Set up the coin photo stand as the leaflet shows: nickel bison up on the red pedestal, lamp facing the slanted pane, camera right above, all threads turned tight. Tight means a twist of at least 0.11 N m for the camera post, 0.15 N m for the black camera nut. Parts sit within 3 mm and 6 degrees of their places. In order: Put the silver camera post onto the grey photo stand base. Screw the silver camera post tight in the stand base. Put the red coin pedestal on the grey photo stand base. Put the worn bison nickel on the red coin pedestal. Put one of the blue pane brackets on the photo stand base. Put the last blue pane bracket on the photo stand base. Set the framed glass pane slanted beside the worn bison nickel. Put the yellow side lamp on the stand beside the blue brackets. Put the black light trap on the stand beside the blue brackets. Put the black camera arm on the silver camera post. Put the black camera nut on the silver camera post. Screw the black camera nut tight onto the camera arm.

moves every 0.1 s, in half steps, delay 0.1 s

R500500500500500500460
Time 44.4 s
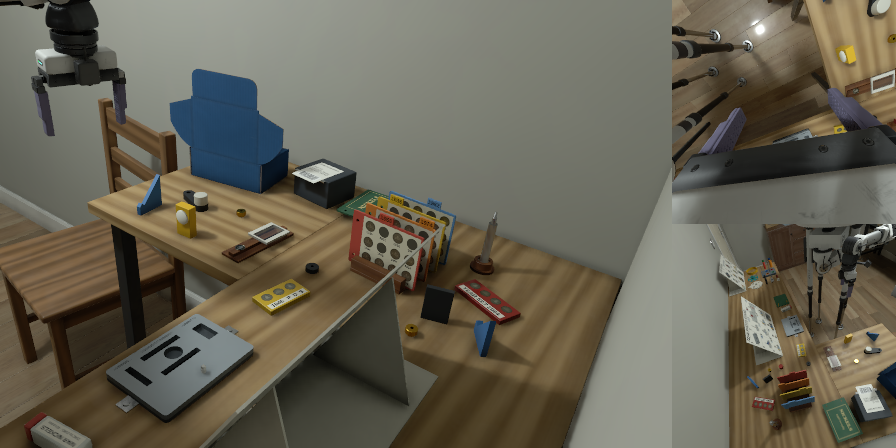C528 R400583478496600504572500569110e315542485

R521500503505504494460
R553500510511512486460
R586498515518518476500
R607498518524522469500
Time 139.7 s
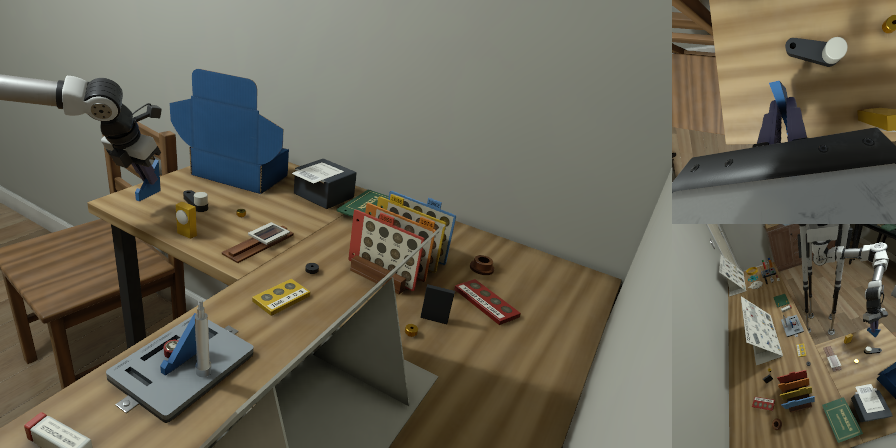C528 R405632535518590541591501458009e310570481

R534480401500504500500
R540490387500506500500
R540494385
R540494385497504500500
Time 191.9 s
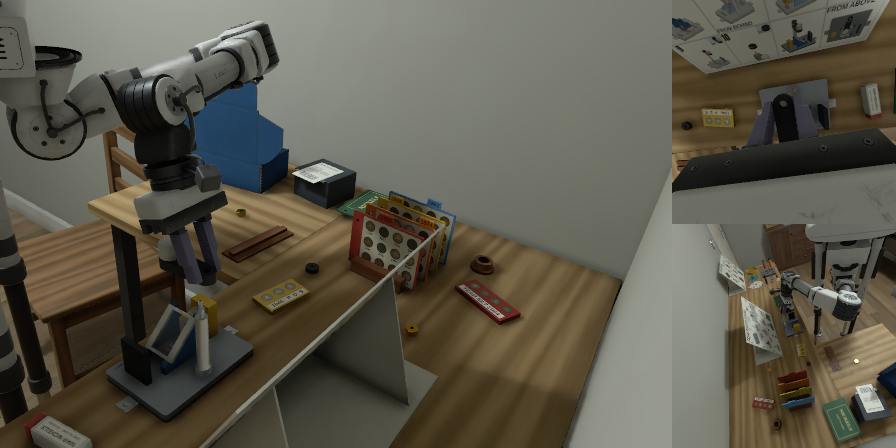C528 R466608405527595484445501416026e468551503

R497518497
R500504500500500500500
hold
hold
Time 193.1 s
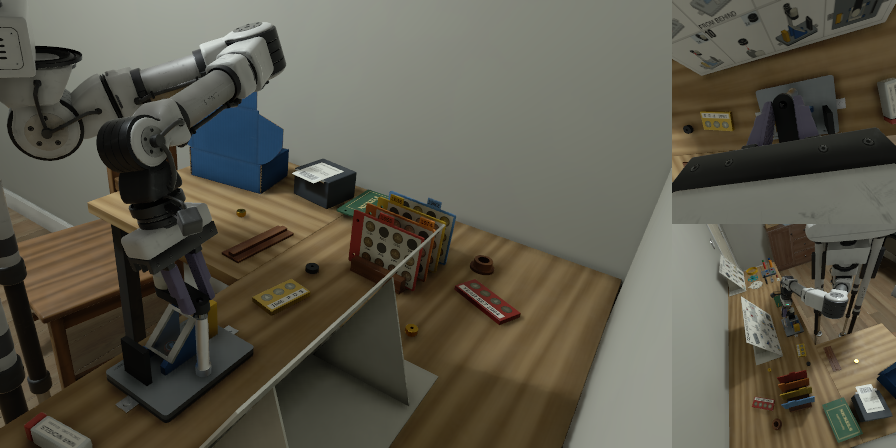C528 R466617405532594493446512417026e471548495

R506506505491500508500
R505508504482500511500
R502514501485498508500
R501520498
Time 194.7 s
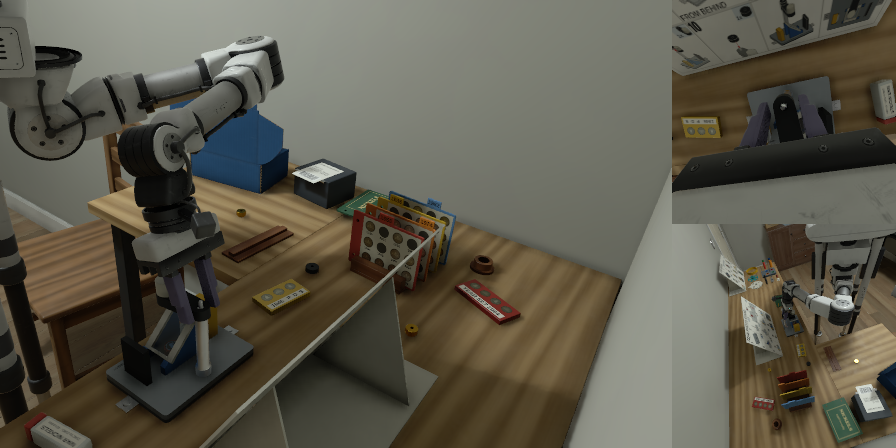C528 R466621405527595484446501416038e470555502

R495448530500494503500
R512458563494468510500
R536488591490440518500e448522595
R551512604489426522500
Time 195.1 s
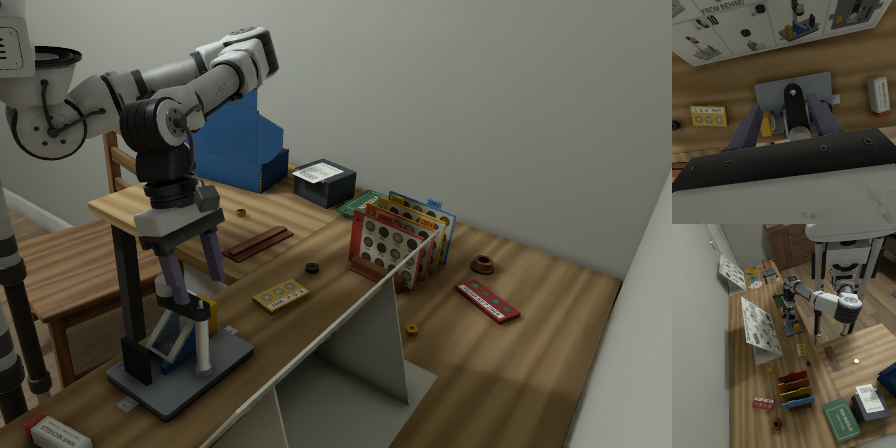C528 R466614411525596485454498411060e465552510

R554522603490422521500
R554524601492422519500
R554526601494422519500
R555528602494422519500
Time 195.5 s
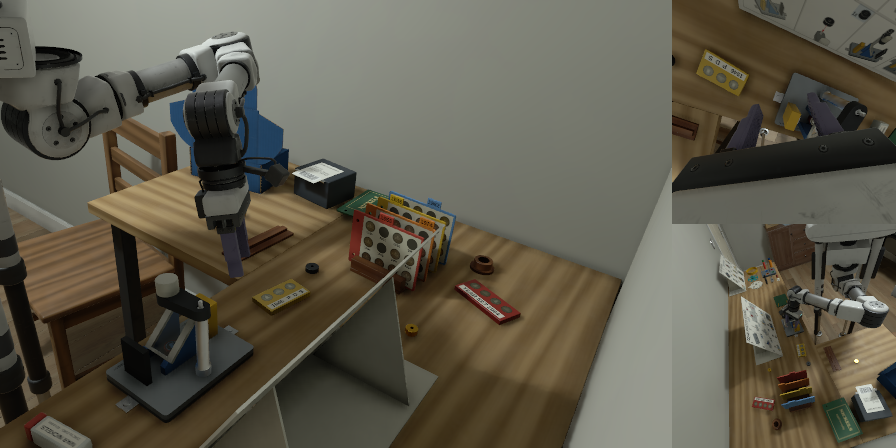C528 R478618436517598490516487402060e449560532

R555528602496420517500
R554526601497420516500
R554528601500422516500
R554530601501422514500e472512521
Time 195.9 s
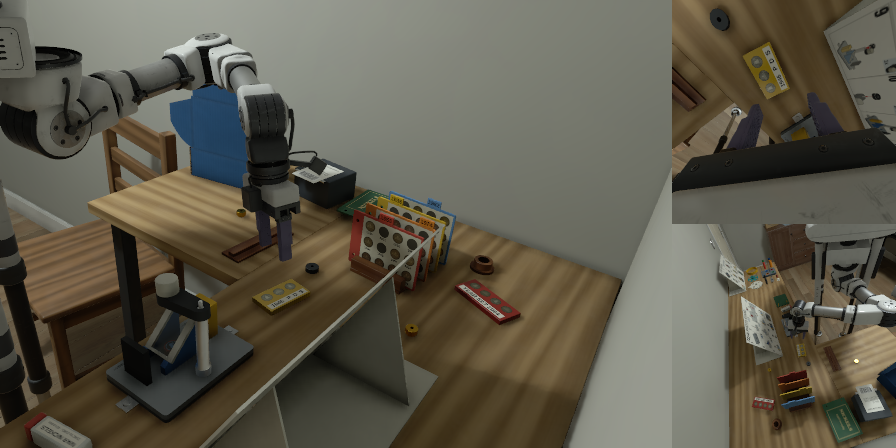C528 R488623454510599494563489423060e441562539

R552534599502420513500
R550540595504422511500
R544548584505428510500
R528560553505450507500
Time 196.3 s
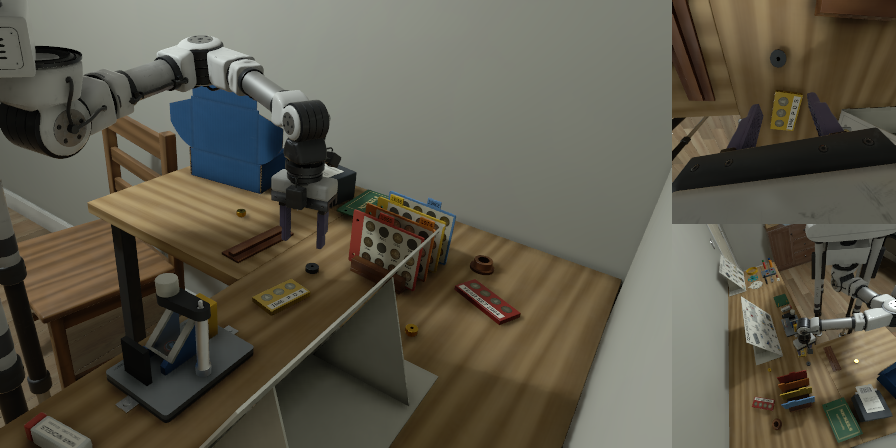C528 R499630475502600498595497470060e436564542

R515564523503474503500
R503542505
R500514500501498498500
hold
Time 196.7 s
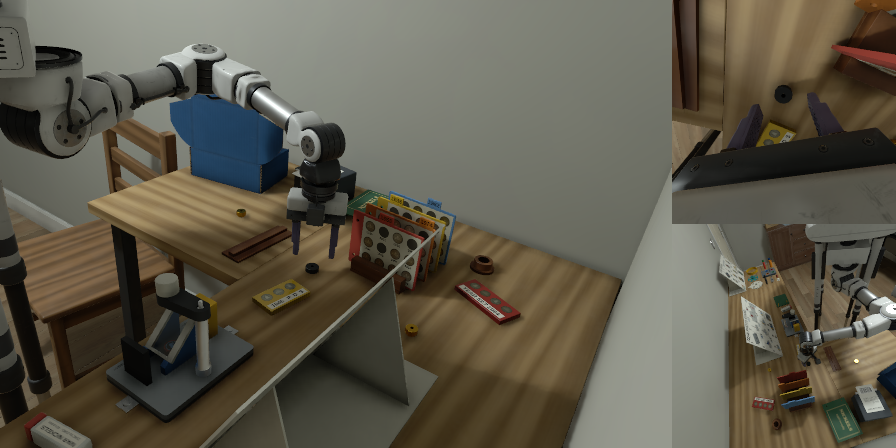C528 R503642483499600501600501494060e437569542

hold
R500522500502502501480
R499544502
R500548500
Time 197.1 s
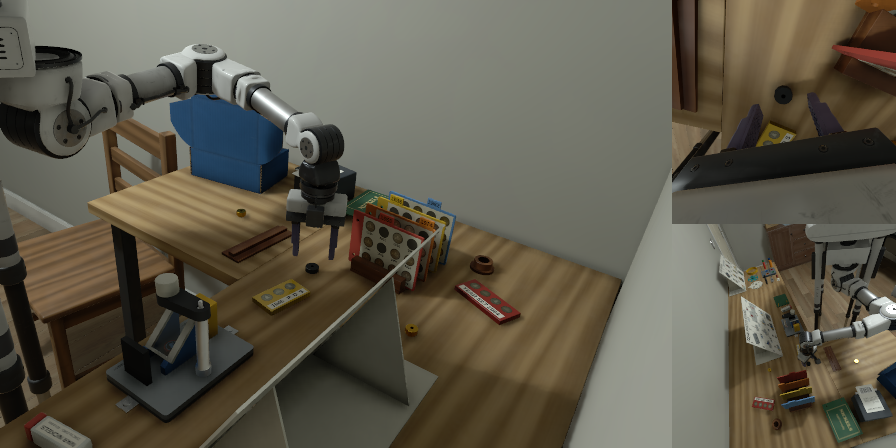C528 R503643483499600501600501494060e438569542

R500536500
R500520500
hold
hold
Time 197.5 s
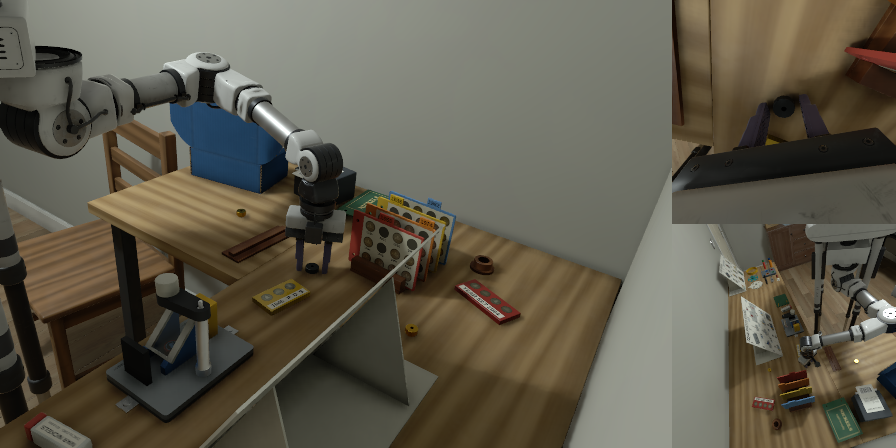C528 R502651483499600502600501494040e438573542

R498500499500500500460
hold
R500500500
hold
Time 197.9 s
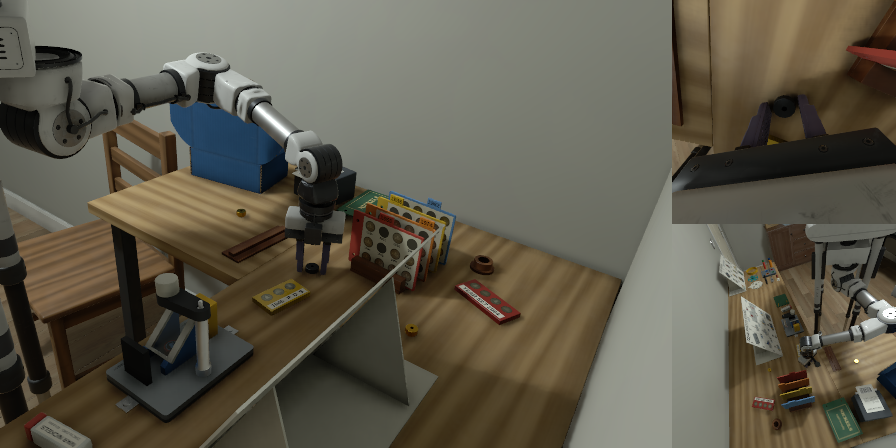C528 R502651483499600502600501494030e438573542

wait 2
R500498500
R500486500
R500472500
R500460500
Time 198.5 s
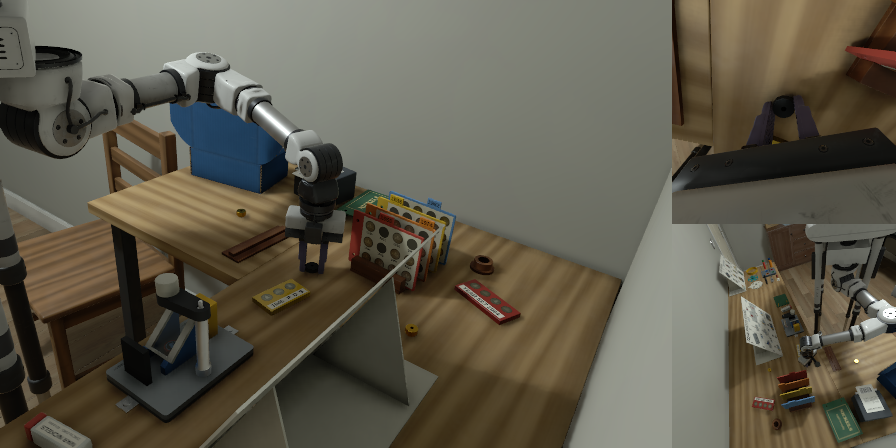C528 R502650483499600502600501494027e438572542

R500456500
R500472500
R500490500
hold
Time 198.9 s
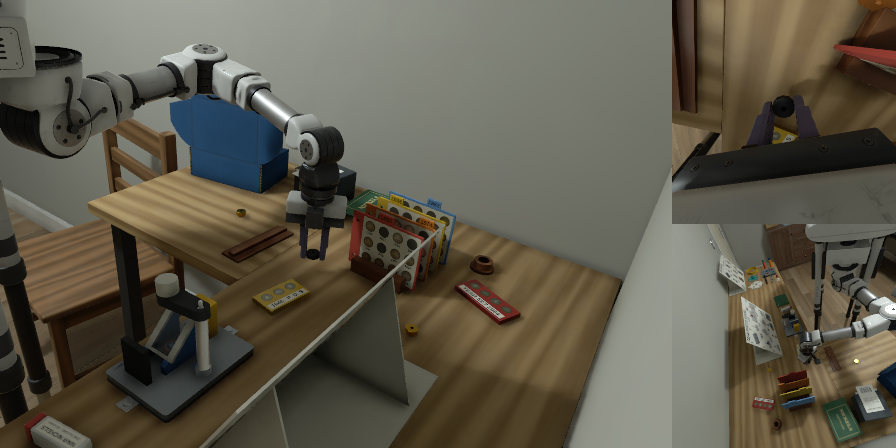C528 R502642483499600502600501494027e438568542

hold
R493474486500504500500
R484450466500508497500
R472440437500516487500e502474494
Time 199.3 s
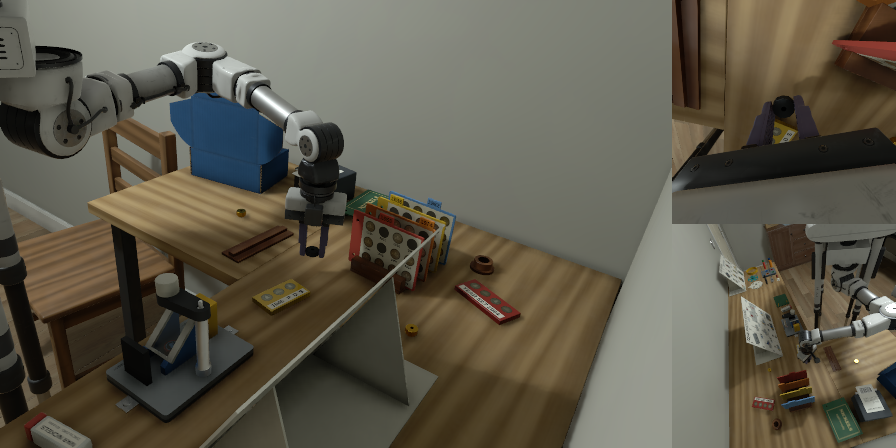C528 R502639481499600502600501492027e438567542

R464448412501522477500
R462452400499526470500
R459454394499528470500
R456456394498528477500
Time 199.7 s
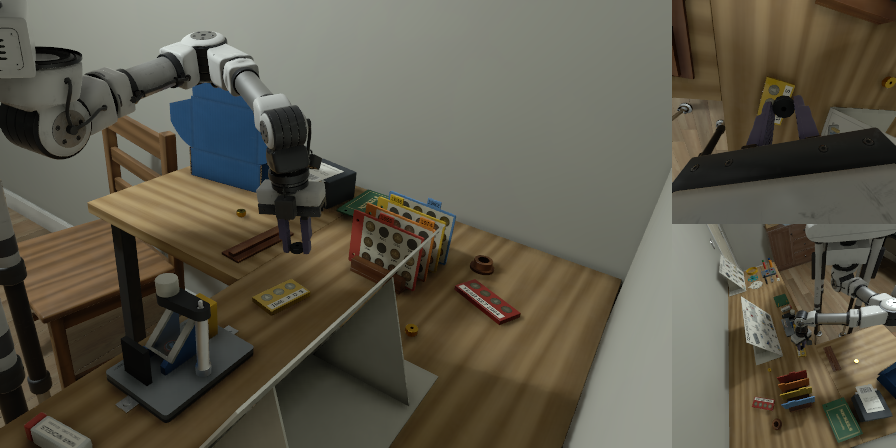C528 R495628463517599501596484476027e439561540

R453458395496528486500
R450460395496526499500
R449460394499526510500
R447460395504526520500
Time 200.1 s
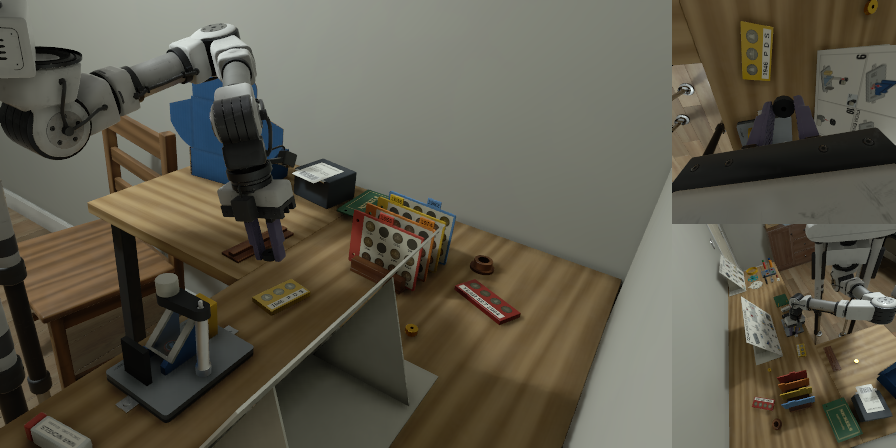C528 R485619440523597495588477458027e447556532

R446460397509528526500
R444462400512528529500e575484390
R445466401512526526500
R451474409507522516500
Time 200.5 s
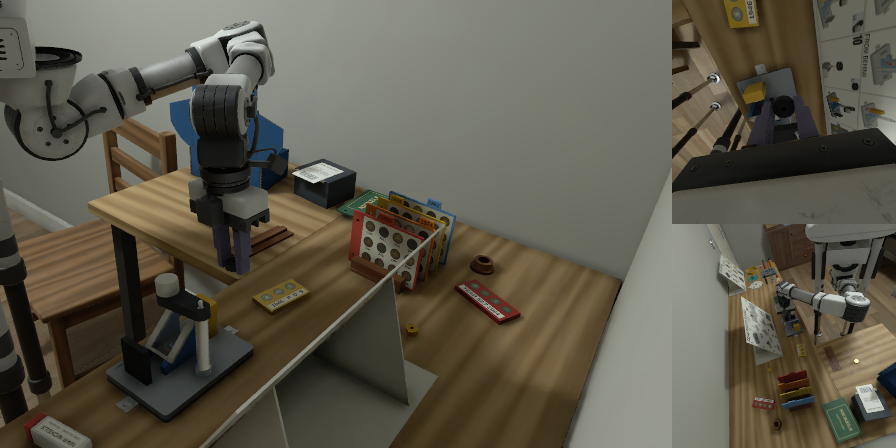C528 R473611418505600499580496441027e463551512

R461486422503518505500
R476510451500512500500
R491528477500506500500
R497526495499502502500
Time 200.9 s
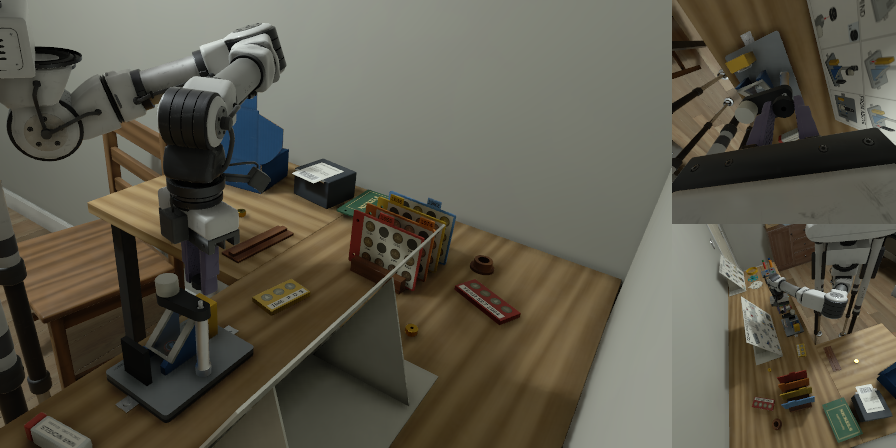C528 R466610405500600502573501432027e471548494

hold
hold
hold
R503504500
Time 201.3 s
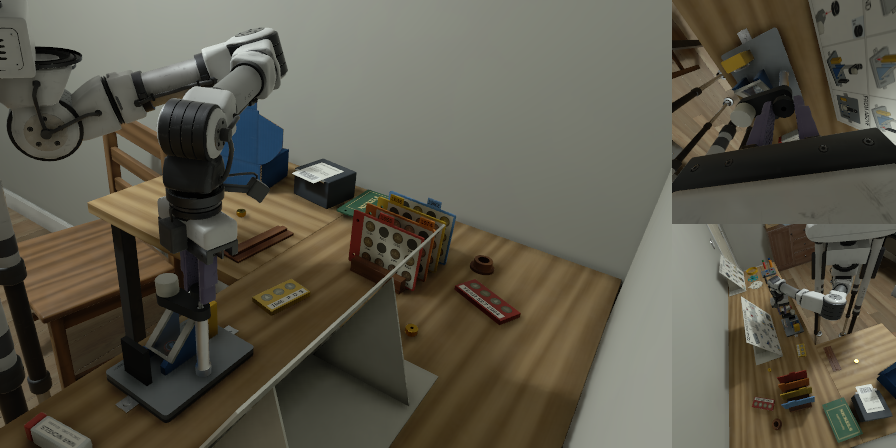C528 R466612404500600501573501431027e472550494

R502506501
R502510501
R500510500
R497508497
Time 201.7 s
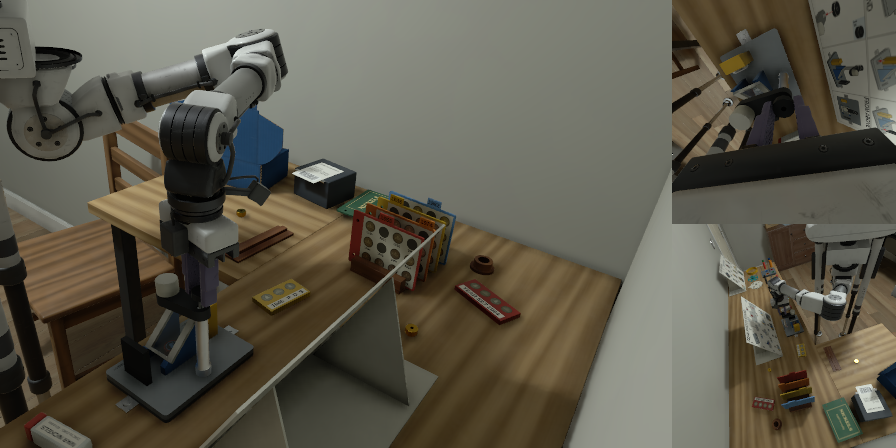C528 R466614404500600501573501431027e472551494

R495504496
R497508497
R500512500
hold
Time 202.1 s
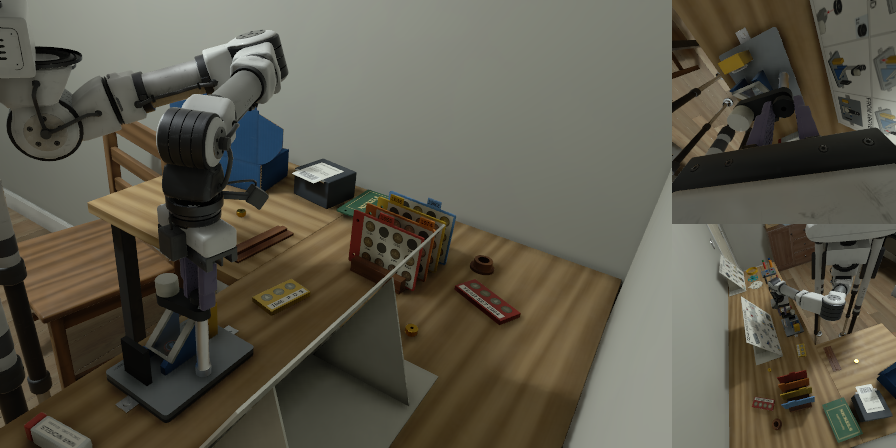C528 R466615404500600502573501431027e472551493

hold
R501500498498500499500
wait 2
R501500498498548499500e506522502
R500502500500596500500
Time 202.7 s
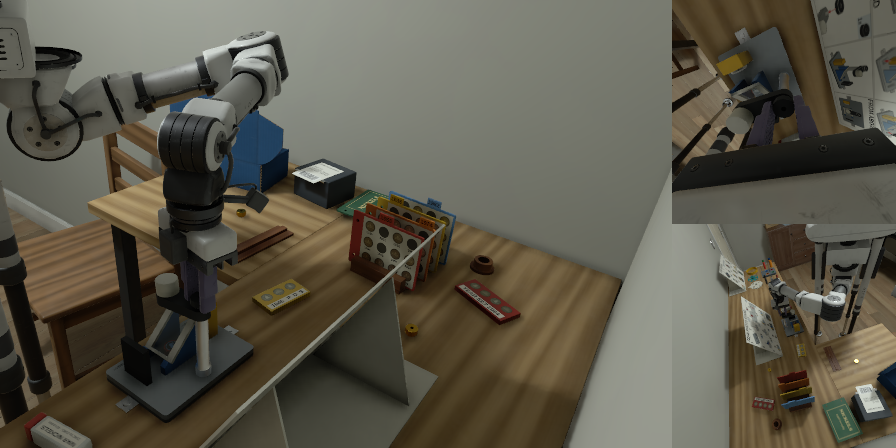C528 R466616404500600502573501431027e472551493

R500502500500618500500
R501502498500618500500
R501502498500620500500
R503502500500620500500e507536501
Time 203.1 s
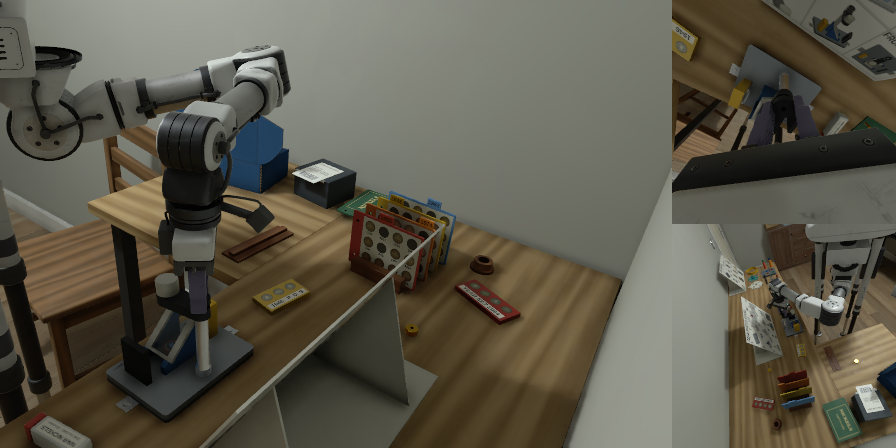C528 R466616404500600502506502400027e474558493

R501502498500620500500
R501502498500618500500
R501502498500618500500
R501502498500620500500
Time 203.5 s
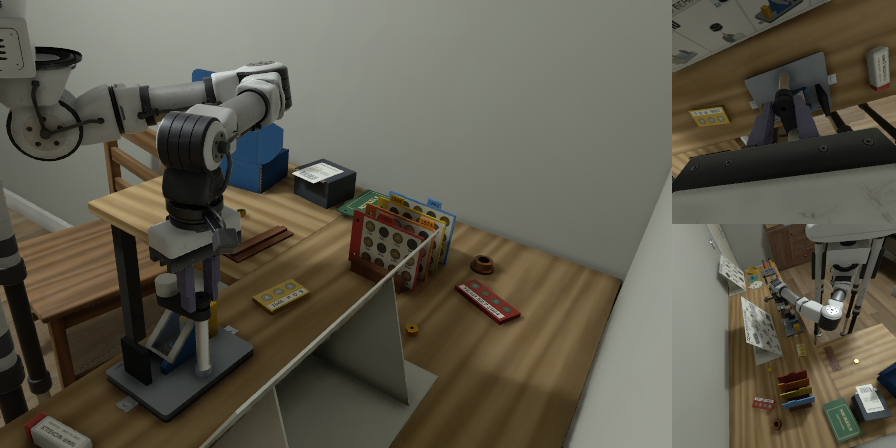C528 R466616405500600501428501430027e475564493

R501502498500620500500e504526495
R501502498500620500500
R501502498500620500500
R501502498500620500500e500500497
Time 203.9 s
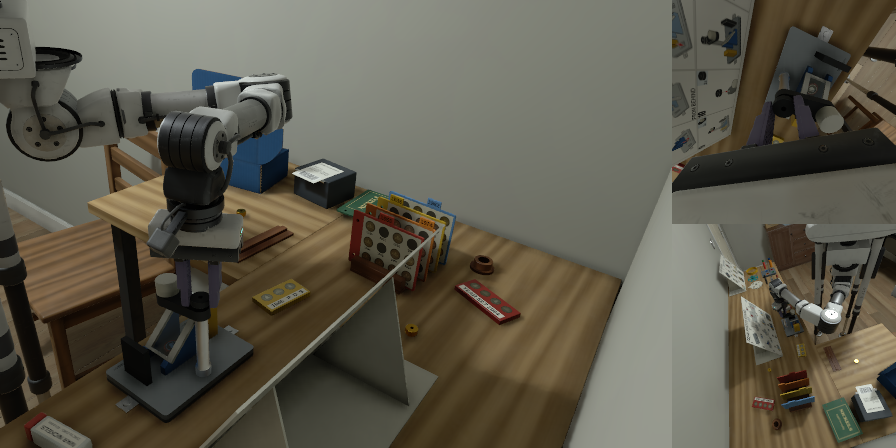C528 R466616405500600501402500520027e476570493

R500502497501618498500e500488497
R500502497501618498500
R501502498502620501500
R501502498502620501500
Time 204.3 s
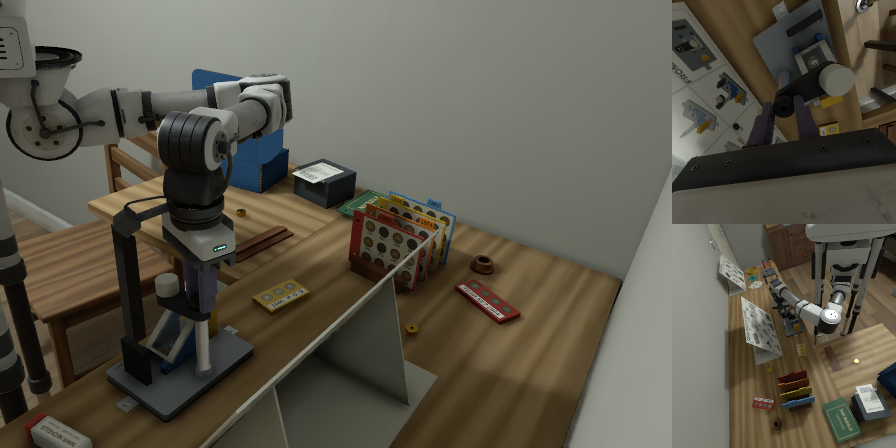C528 R466616405501600501442500581027e476569493

R498502499500620500500e499492502
R498502499500620500500e497482503
R500502500501620498500
R500502500503618500500
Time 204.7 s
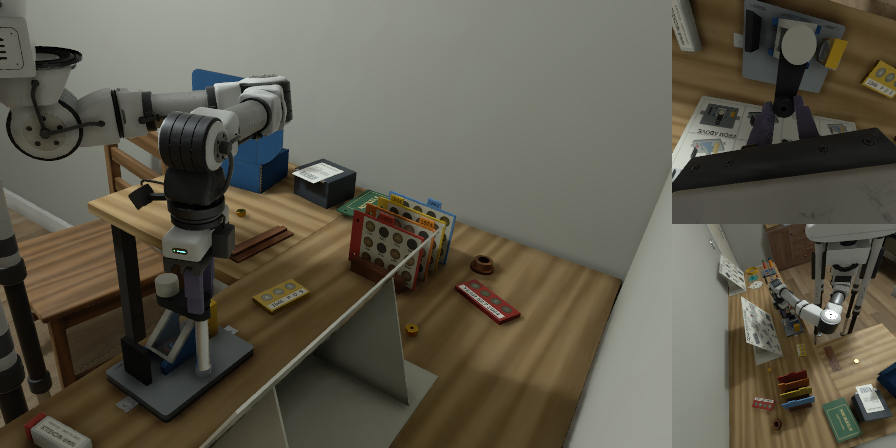C528 R466616404500600501525499597027e476569493

R500502500503618500500
R500502500501612498500
R500502500501572498500
hold
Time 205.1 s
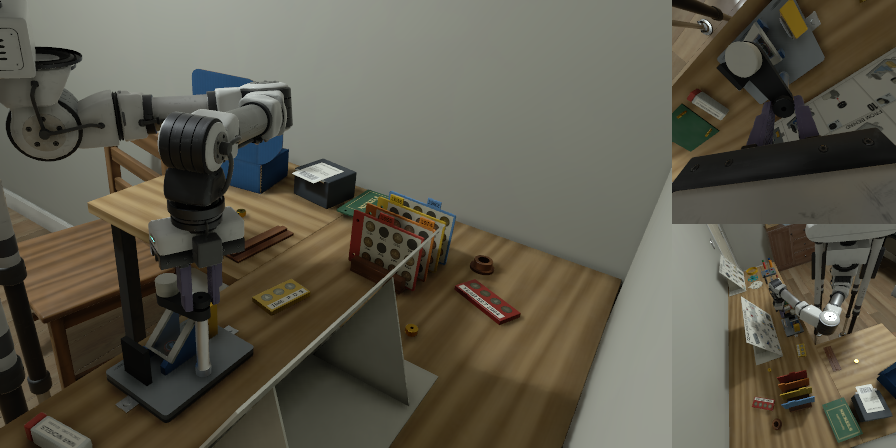C528 R466616404500600501589499546027e476572492

R502502501500504500500
hold
hold
R500502500501500498510
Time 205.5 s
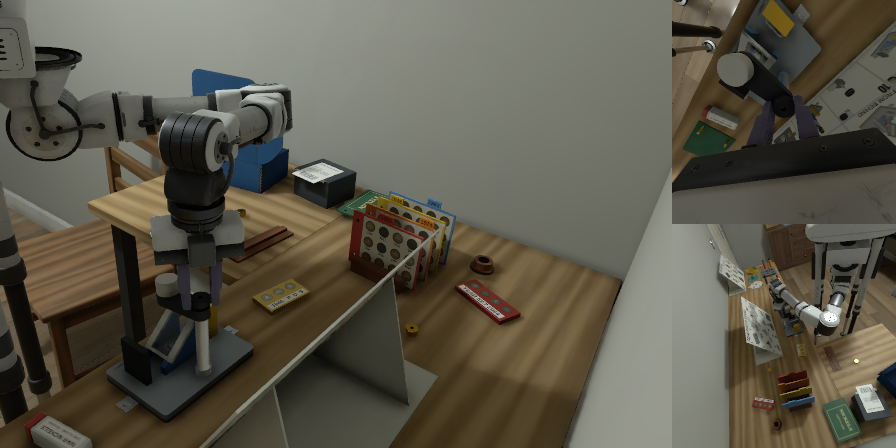C528 R466616404500600501594500535027e476572492

hold
hold
hold
hold
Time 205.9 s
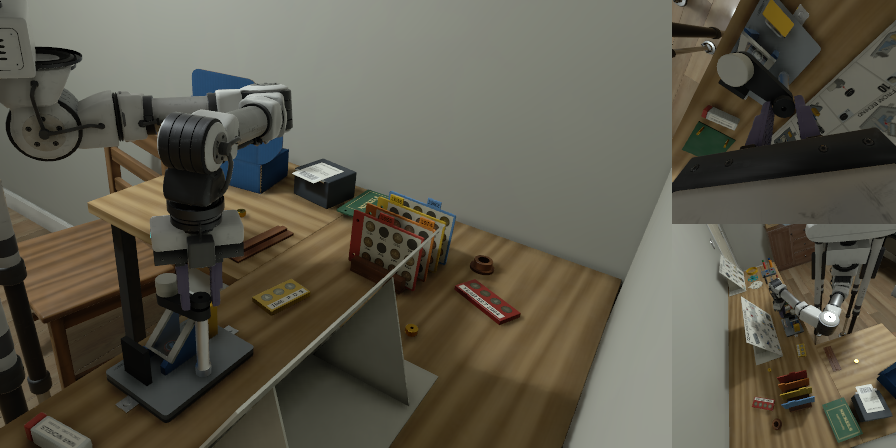C528 R466616404500600501594499535037e476572492

hold
R500500500500492500500
R500500500500450500500
R500500500500404500500
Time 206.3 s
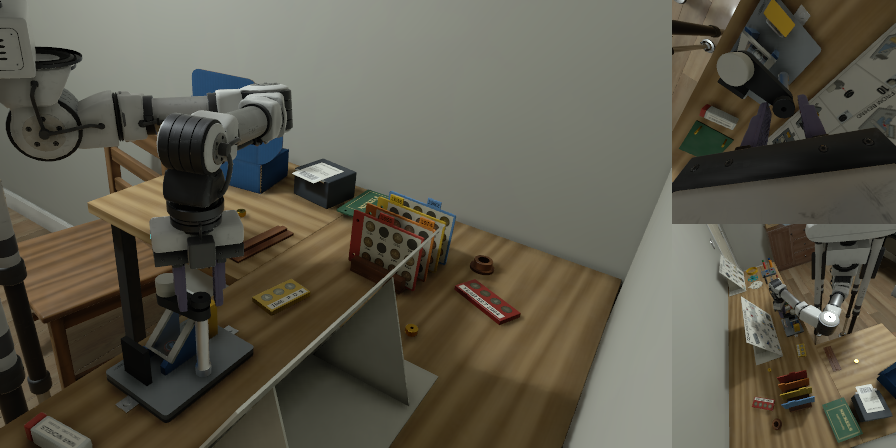C528 R466617404500600501588499548037e476571492

R502500501498380499500e497486503
R502500501498376499500
R500500500499376502500
R500498500499376502500
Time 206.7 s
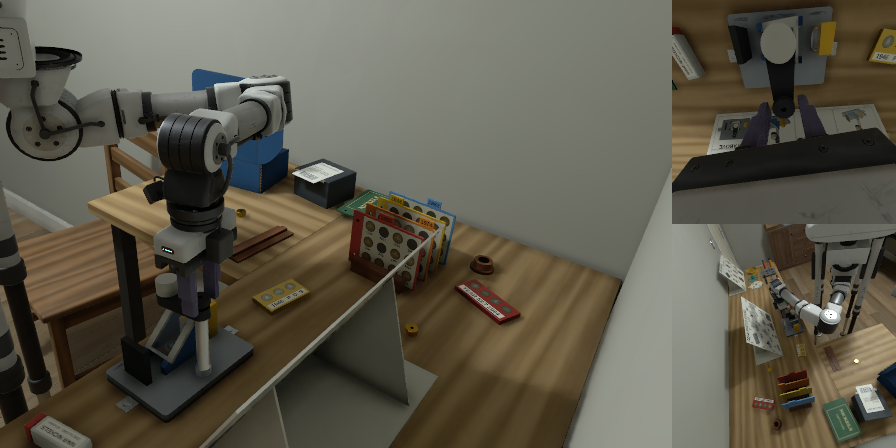C528 R466617404500600501519499598037e476568493

R500498500500376500500
R500500500500376500500
R498500499498376499500
R500500500498376499500
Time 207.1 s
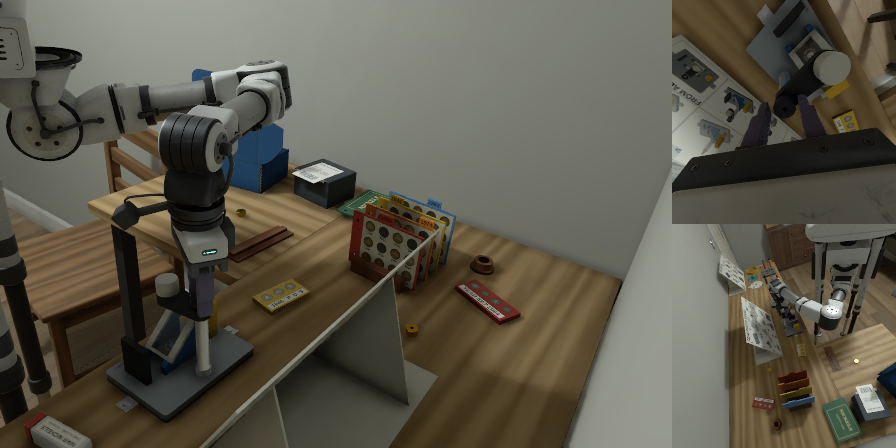C528 R466616404500600501444499583037e475563493

R499500502500376500500e494474500
R500500500500376500500
R500500500500376500500
R500500500498376499500
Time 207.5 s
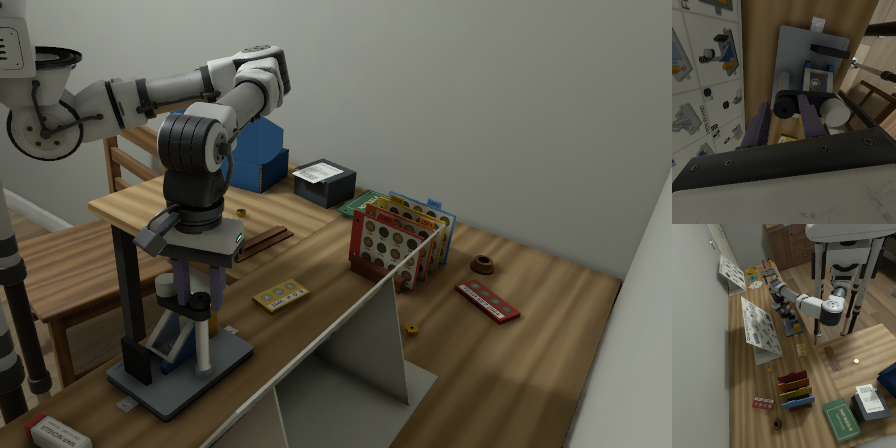C528 R466616404500600502400500497037e473555493

R500500500498376499500
R500500500498376499500e490470499
R500500500500376500500
R500498500500376500500e499494502
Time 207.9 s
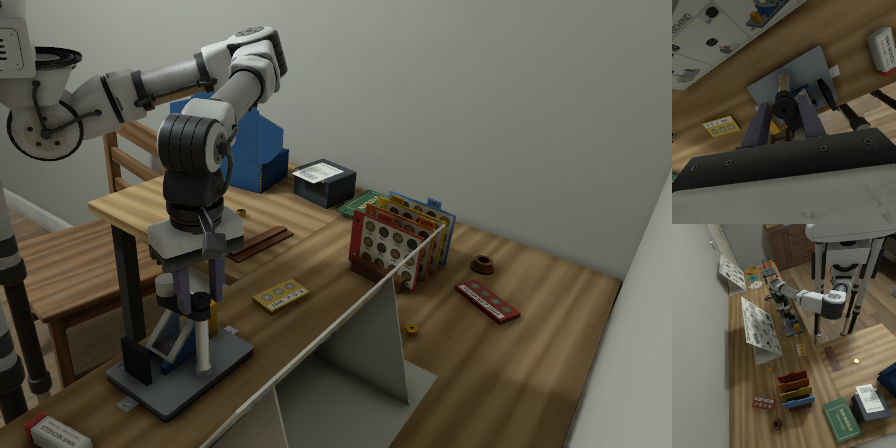C528 R466616404501600502440502420037e471548493

R500498500498376499500e500500503
R500500500498386499463
R500500500500426500500
hold
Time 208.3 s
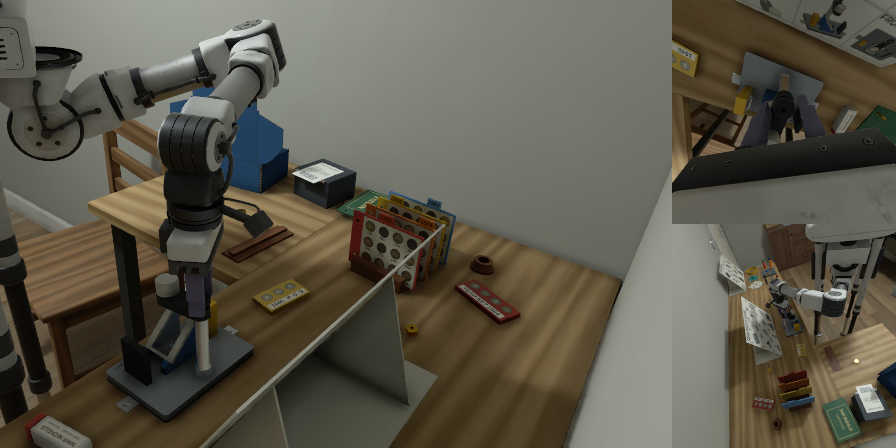C528 R466616404501600501508501400037e471547493

hold
hold
R500502500500500500500
R500502500500508500500
R500502500500550500500
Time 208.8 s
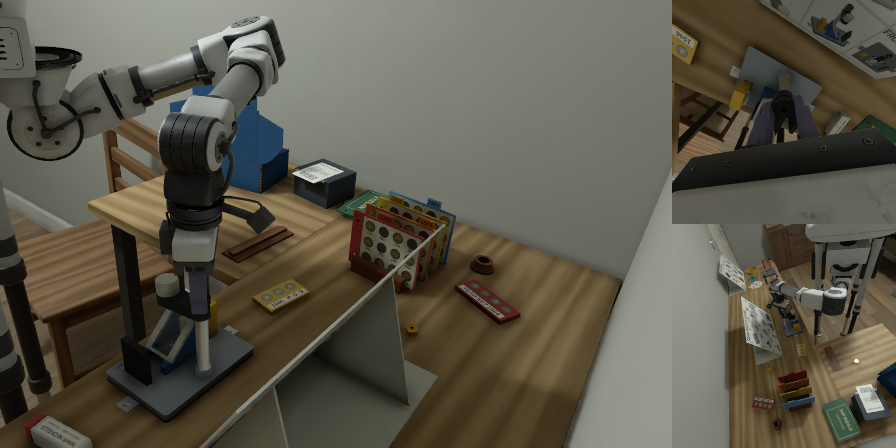C528 R466616404500600502514501401027e470546493

R500502500500596500500
R500502500500620500500
R500502500500624500500
R500502500500624500500e511542499
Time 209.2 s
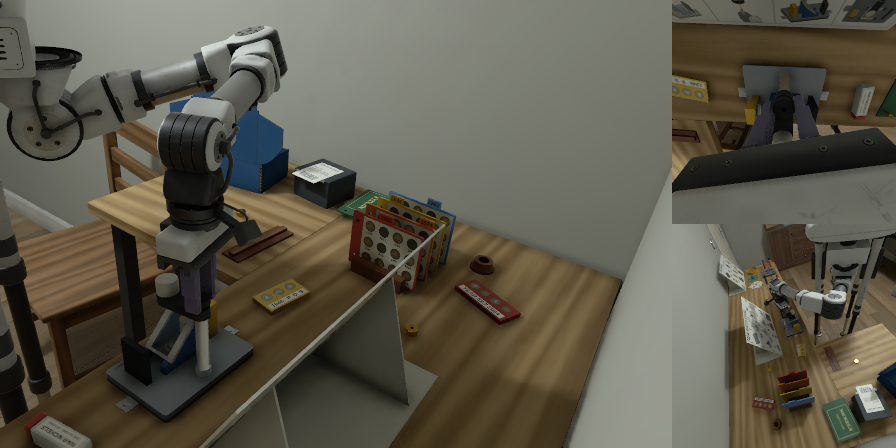C528 R466616404501600501459501409027e472550494

R500502500502624501500
R500502500502624501500
R500500500500624500500
R500500500500624500500
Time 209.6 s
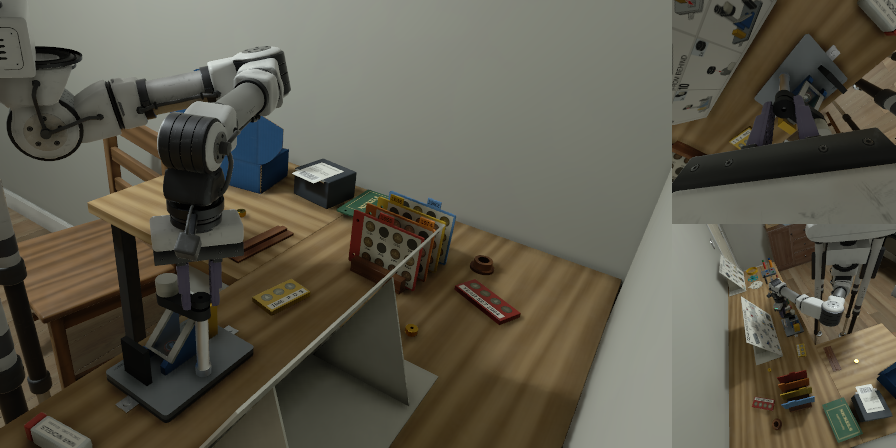C528 R466616404500600501403501475027e474558494

R500500500502624501500
R500500500503624500500
R500500500500626500500e505530494
R502500501500626500500
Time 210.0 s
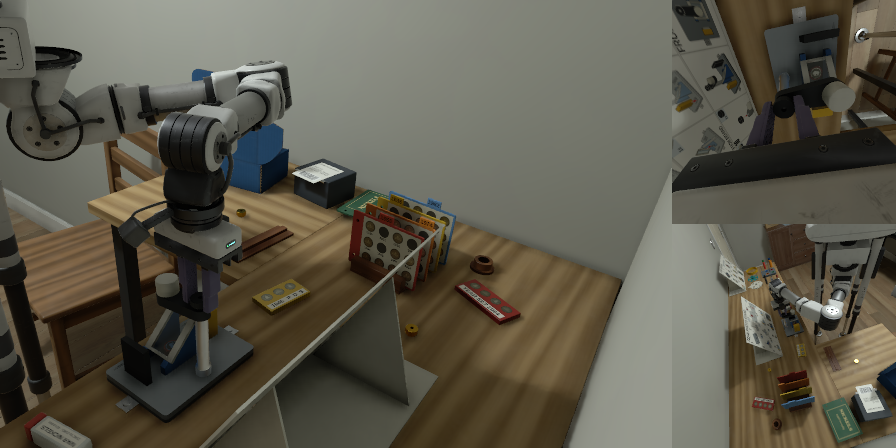C528 R466616404501600501428500569027e475565493

R501500498500624500500
R501500498501624498500
R501500498501624498500
R502500501500624500500e499498502
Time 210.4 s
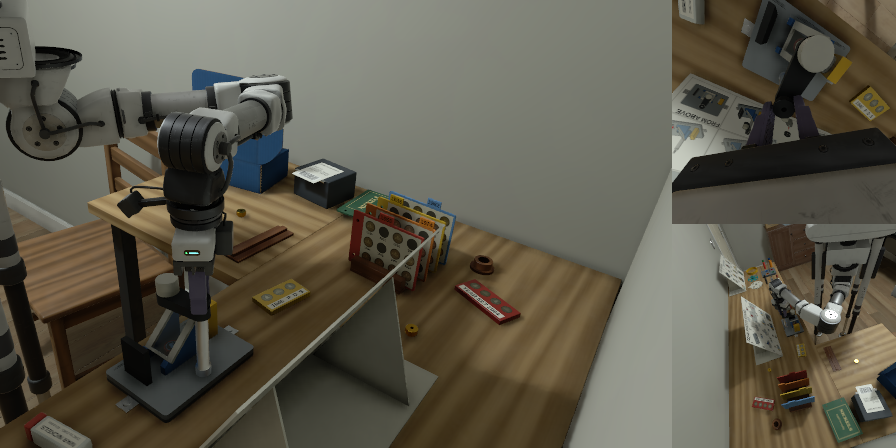C528 R466616404500600501498499600027e476569493

R502502501500624500500e497488503
R501502498501624498500
R501502498501616498500
R503500500501574498500
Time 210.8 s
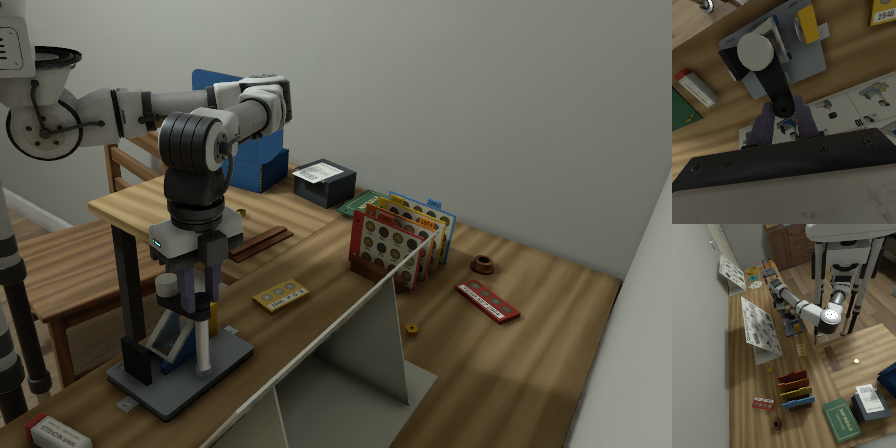C528 R466616404500600501584500555027e476570493

R501500498501528498500
hold
hold
R503500500500500500510
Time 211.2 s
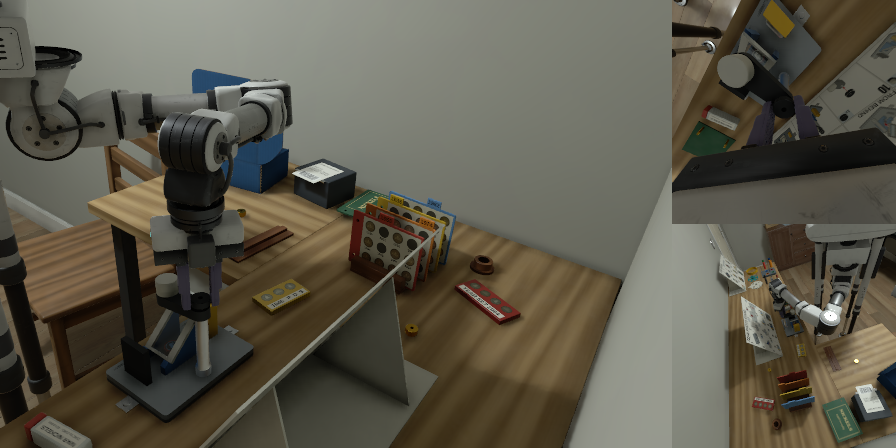C528 R466616404500600501594500535027e476571492

hold
hold
R500500500
R500500500501472498500
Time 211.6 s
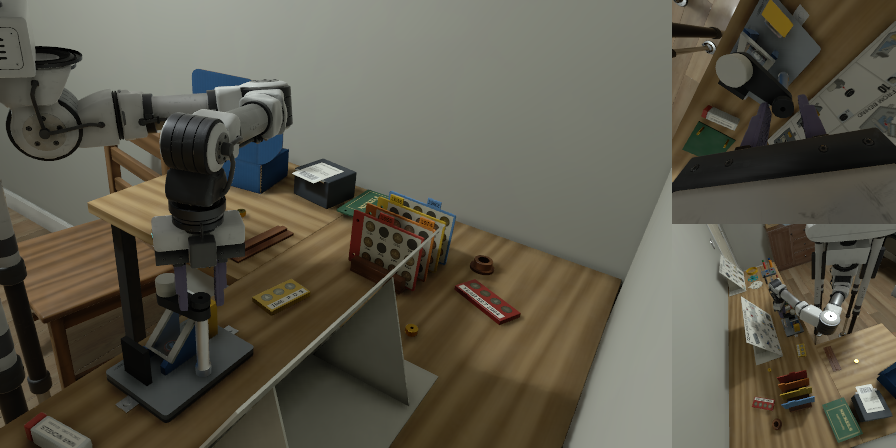C528 R466616404500600501594500535037e476571493

R500500500501424498500
R498500499498390499500
R499500502498378499500e496482505
R499500502500376500500
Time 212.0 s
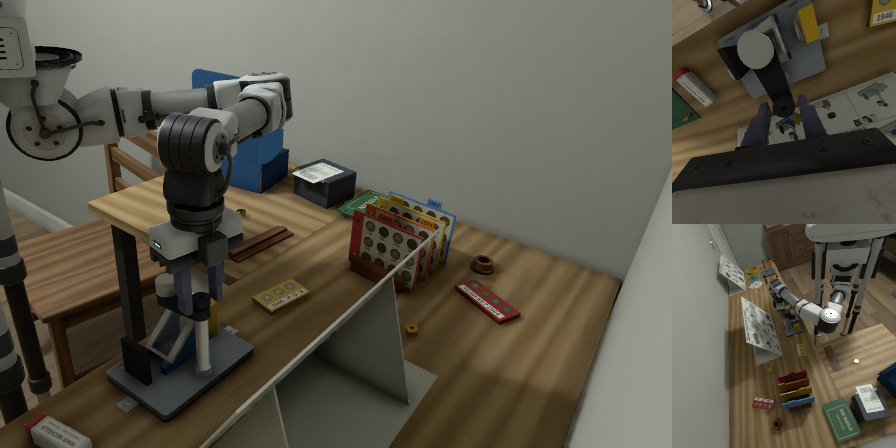C528 R466616404501600501560499580037e476568493

R500502500499376502500
R500500500499376502500
R500500500500376500500
R500500500500376500500
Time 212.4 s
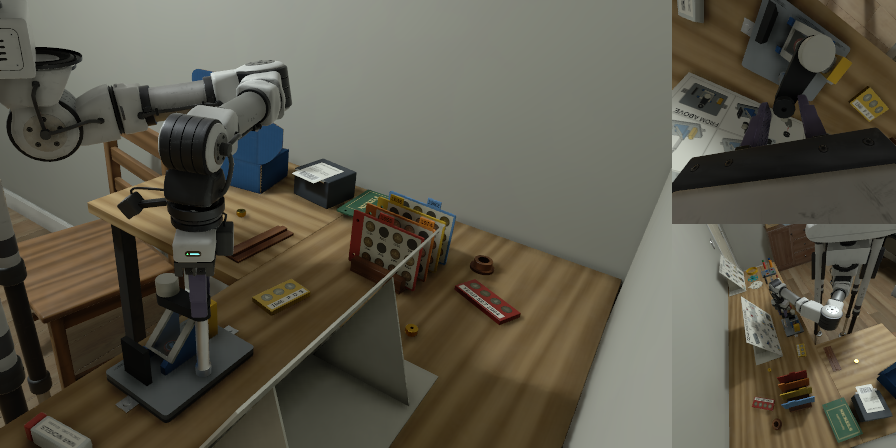C528 R466616404500600502464499593037e475561493

R498500499498376499500e494474500
R500500500498376499500
R500500500500376500500
R500500500500376500500
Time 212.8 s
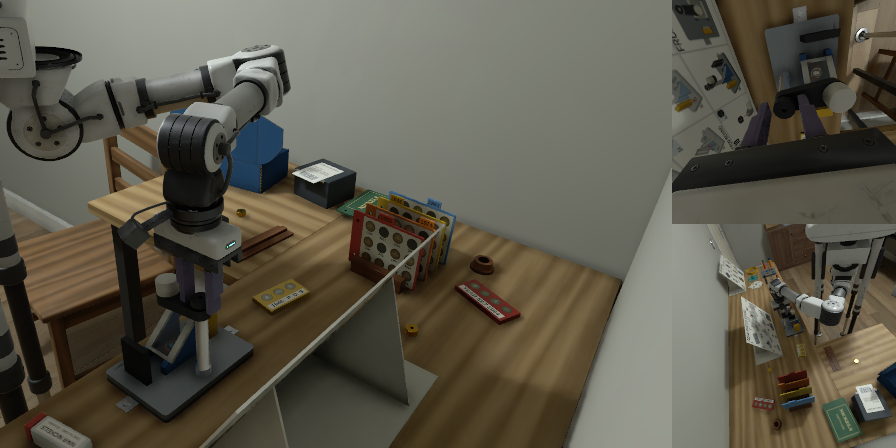C528 R466617404501600501409500541037e474557493

R500500500498376499500
R500500500498376499500
R500500500498376499500e492474501
R500500500500376500500e500500500
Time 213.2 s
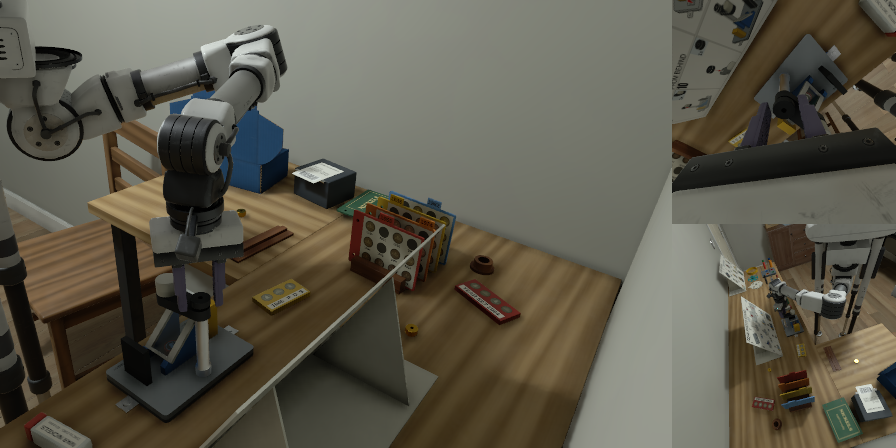C528 R466616404501600501411501454037e472549493

R499500502499376502500e499500502
R500500500500404500463
R500500500500450500500
hold
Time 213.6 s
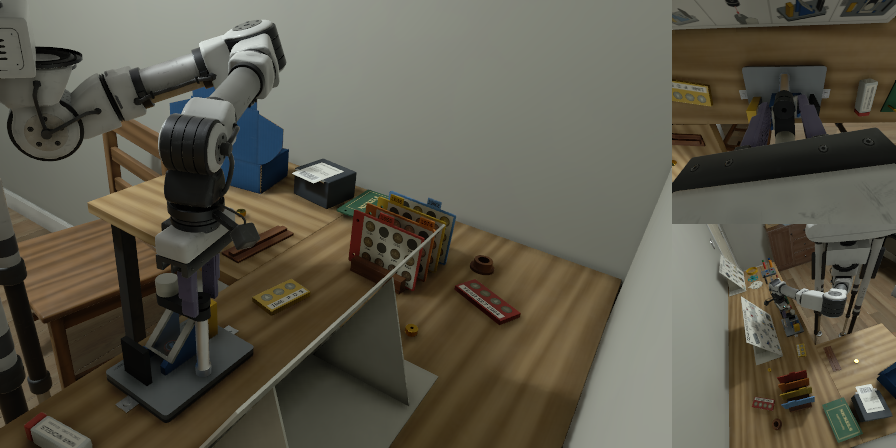C528 R466616404500600502468502405036e471547493

hold
hold
hold
R500500500500528500500
R500500500500576500500
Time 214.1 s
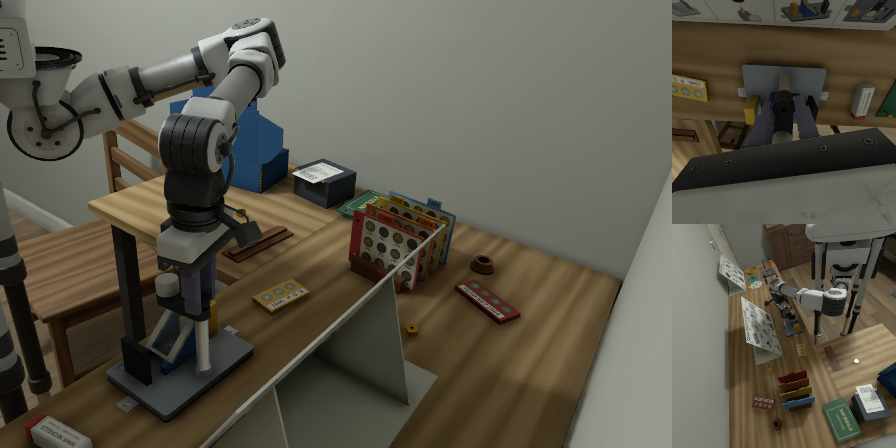C528 R466616404500600501470501405027e471546493

R500500500500610500500
R500500500500622500500
R501500498500624500500
R501500498500624500500
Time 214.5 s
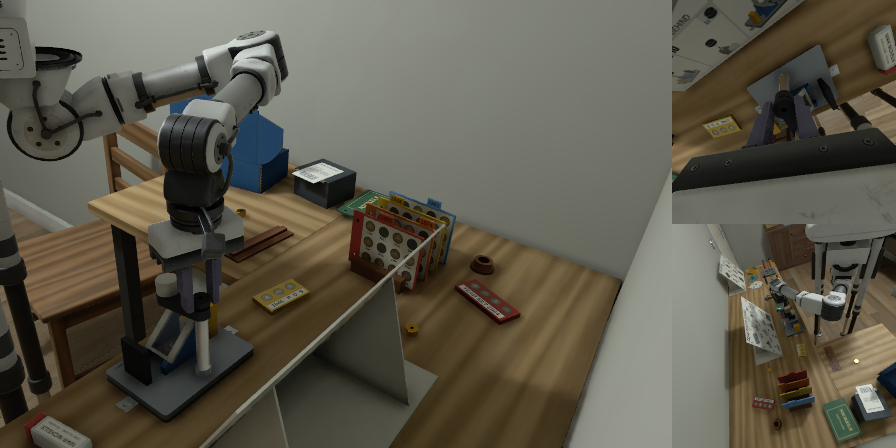C528 R466617404500600501416501445027e472552494

R500500500500624500500e509536502
R500500500500624500500
R500500500500624500500
R500500500500624500500
